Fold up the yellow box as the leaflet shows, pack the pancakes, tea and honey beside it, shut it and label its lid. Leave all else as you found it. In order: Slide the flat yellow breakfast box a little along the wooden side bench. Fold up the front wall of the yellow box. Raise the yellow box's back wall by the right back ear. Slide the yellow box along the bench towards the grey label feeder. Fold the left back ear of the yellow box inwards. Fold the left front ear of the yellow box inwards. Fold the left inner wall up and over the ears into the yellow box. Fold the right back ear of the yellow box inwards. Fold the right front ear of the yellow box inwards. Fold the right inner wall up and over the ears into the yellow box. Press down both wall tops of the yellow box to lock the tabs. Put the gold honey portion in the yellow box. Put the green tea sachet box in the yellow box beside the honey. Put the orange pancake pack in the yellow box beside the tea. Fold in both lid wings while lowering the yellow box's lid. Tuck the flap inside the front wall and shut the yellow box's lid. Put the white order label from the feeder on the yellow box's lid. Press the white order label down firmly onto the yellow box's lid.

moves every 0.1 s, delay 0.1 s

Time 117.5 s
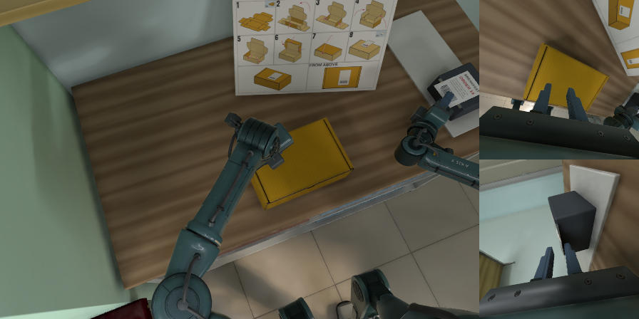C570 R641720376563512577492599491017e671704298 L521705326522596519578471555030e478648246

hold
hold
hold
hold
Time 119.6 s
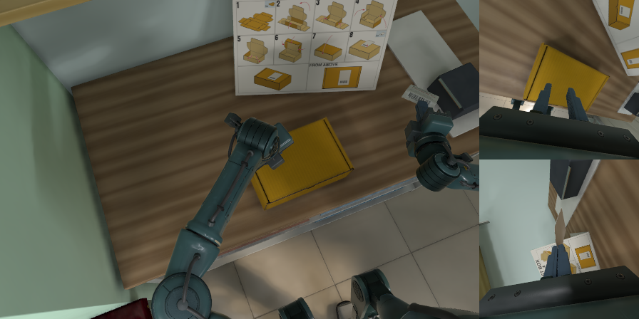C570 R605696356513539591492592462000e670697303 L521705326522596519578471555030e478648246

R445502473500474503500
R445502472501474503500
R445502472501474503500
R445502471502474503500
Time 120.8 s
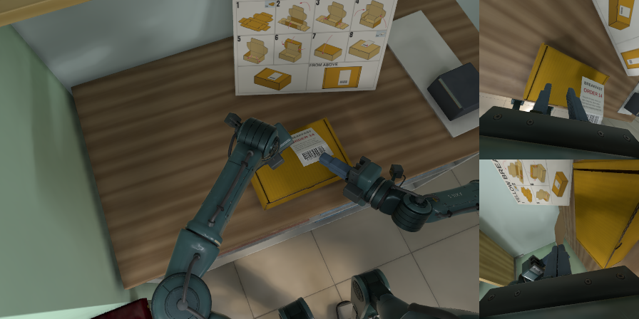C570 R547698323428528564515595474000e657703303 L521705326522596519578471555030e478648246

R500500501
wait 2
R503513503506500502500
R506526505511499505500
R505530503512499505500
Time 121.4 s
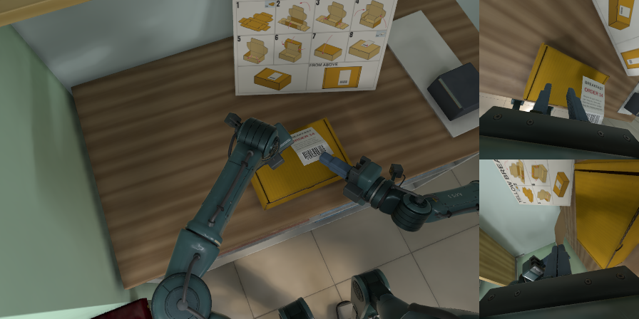C570 R547699324428525565513596477000e658704302 L520705326522596519578471555030e478648246

R502526500511500504500 L502501502500500501500
R500523498507500503500 L512505511498500505500
R501520499503500501500 L525510522496500509500
R502517500 L531511528495500511500e547496540
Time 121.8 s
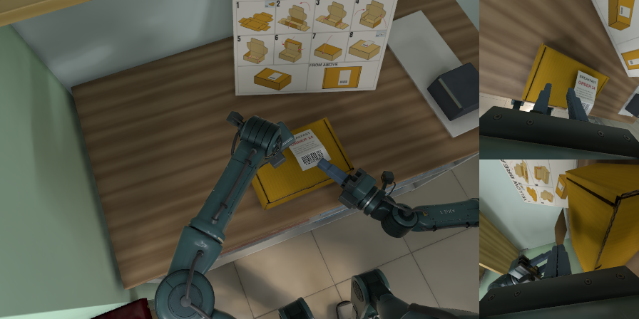C570 R548711324426511566507599492000e664713293 L522706327519597518579474556030e481648249

R501516499500500500500 L531512527495499512500
R500513498 L528515526496499512500
R501510498 L525520522496500510500
R501506499 L516526514498500506500
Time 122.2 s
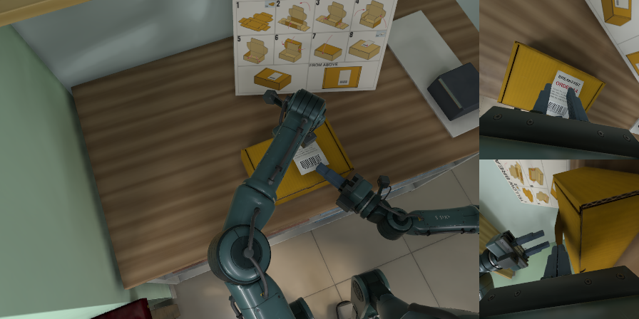C570 R549718324426510567507599493000e664716290 L536712339502599510582493557030e503649266

R500502499 L506530505
L500524501
L500515500
L500507500
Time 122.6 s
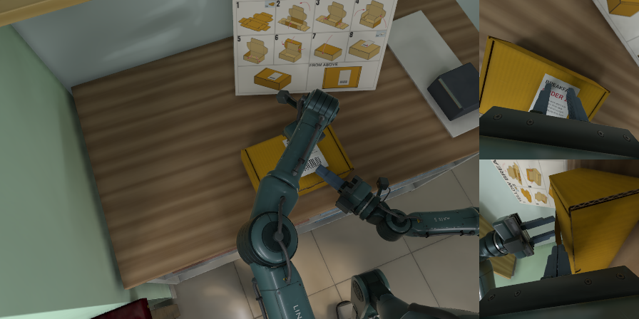C570 R549720324426510567507599493000e665717289 L540723343497600508582498557030e511656270

hold
hold
R500498500500500500513 L500504500
R500496500 L500505500
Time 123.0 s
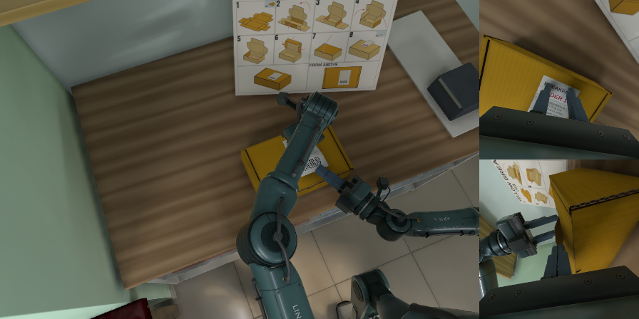C570 R549719324426510567507599493000e665717289 L540724343497600509582498557030e511656270

R500496500
R501498499
R509498492e509497499
R518496486e518495496
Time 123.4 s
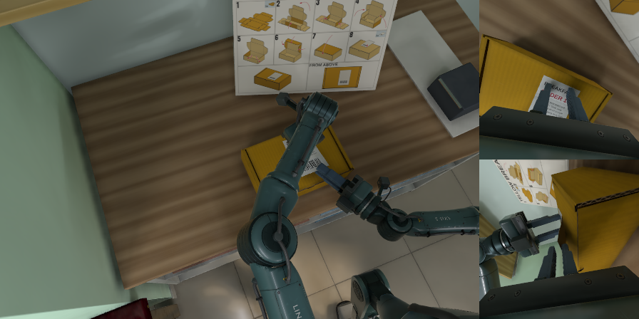C570 R549718323426510566507599493013e665716290 L540724343497600509582498557030e511657270

R527491489e526491496 L499504500
R532487496
R536483504500500500503
R537481509500500500533 L500503500
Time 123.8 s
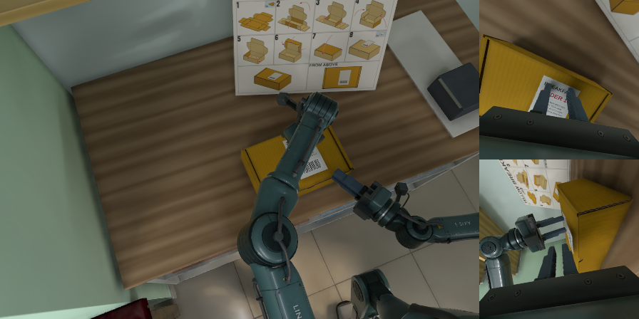C570 R560714319426510567507599493013e675712288 L540724343497600509582498557030e511657270

R538483512 L500496500e500492499
R539485513501500500540 L501488497e497488498
R540486513501500500540 L505488487
R537487513500500500537 L509496478
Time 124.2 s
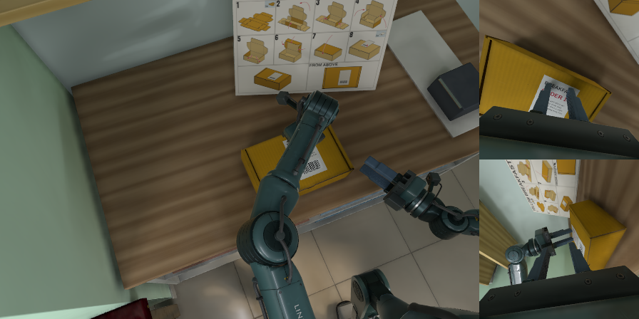C570 R577707324426510567507599493043e692699286 L540722342497600508582498557030e511654270

R522492508 L506508484
R507498503 L502517495
R500500501 L500514500
L501503500
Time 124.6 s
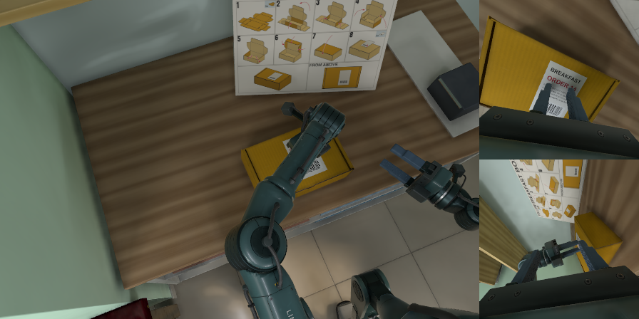C570 R587703327426510566507599493079e702690282 L542725336497600509582498557030e506654268

L501496499
L502488497
L505488488e493486495
L509496479e489488493
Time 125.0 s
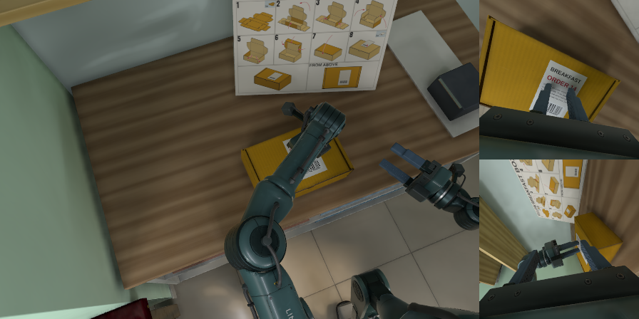C570 R587703328426510567507599493080e702690282 L543722336497600508582498557030e506652268

L507509484
L503517494
L500513499
L499503500
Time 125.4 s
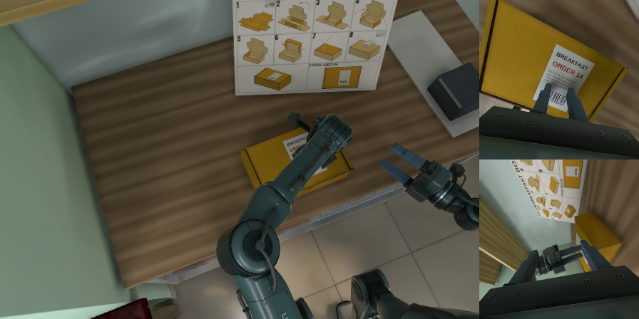C570 R587703328426510567507599493080e702690282 L545725330497600508582498557030e503651266

L500496500
L501488497
L505488487
L509496479
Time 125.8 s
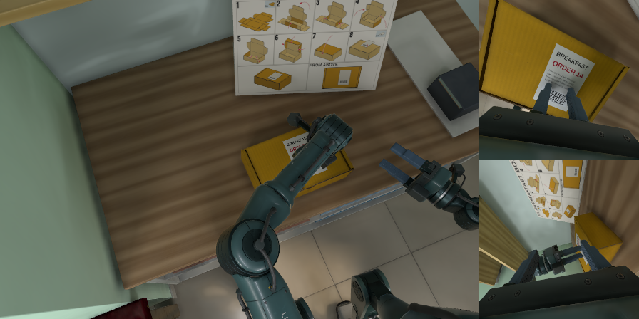C570 R587703328426510567507599493080e702690282 L546723329497600508582498557030e503650266

L507509484e496496497
L503516495e501503501
L501513499
L500504500
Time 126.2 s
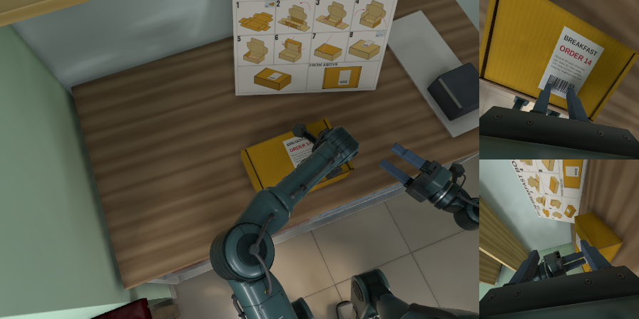C570 R587703328426510567507599493080e702690282 L548725323497600508582498557030e501649265

hold
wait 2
L500492500
L499479501500500500517
L498470505
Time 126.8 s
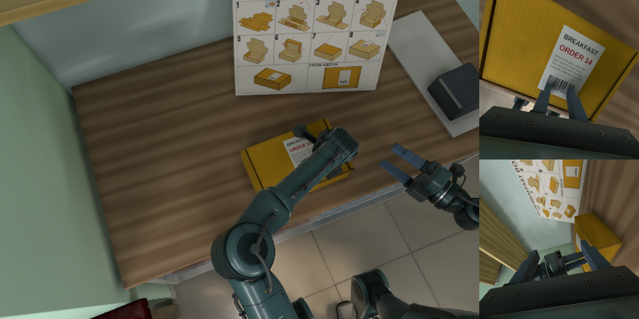C570 R587703328426510567507599493080e702690282 L548724323496600508582498557030e501649265

L497471507500500500540
L495473511500500500533
L494474513500500500540e506489500
L494474514500500500540e507489500
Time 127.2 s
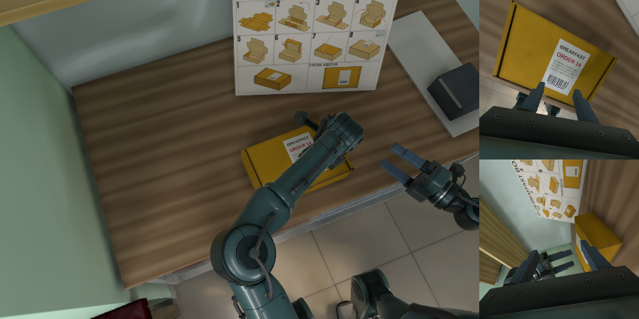C570 R587703328426510567507599493080e702690282 L547712326496600508582498557059e501644264

L495476513500500500532e507492501
L497485508e505495501
hold
hold
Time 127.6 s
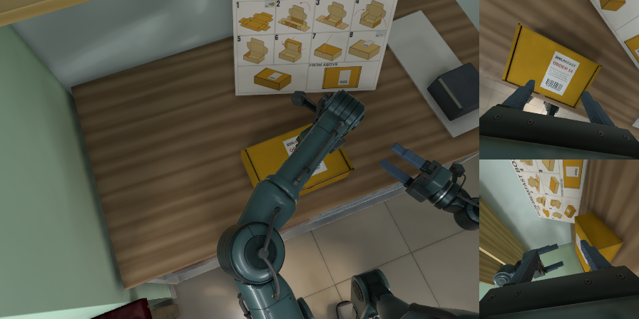C570 R587703328426510567507599493080e702690282 L545702331497600508582498557095e504640264

hold
hold
hold
hold
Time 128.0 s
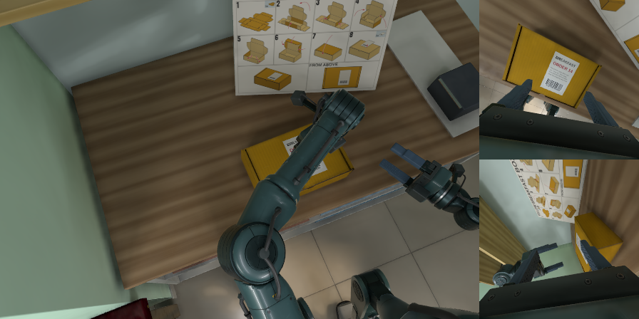C570 R587703328426510567507599493080e702690282 L545702331496600508582498557100e504640264

hold
hold
hold
hold
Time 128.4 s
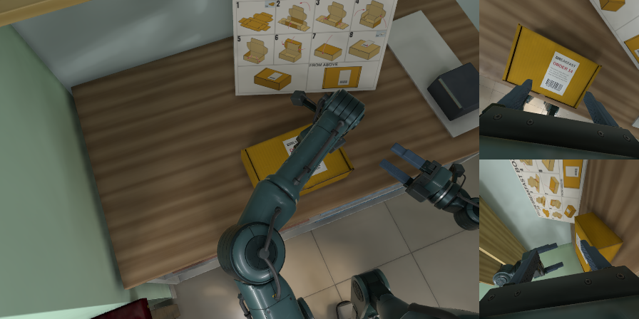C570 R587703328426510567507599493080e702690282 L545702331496600508582498557100e504640264

done
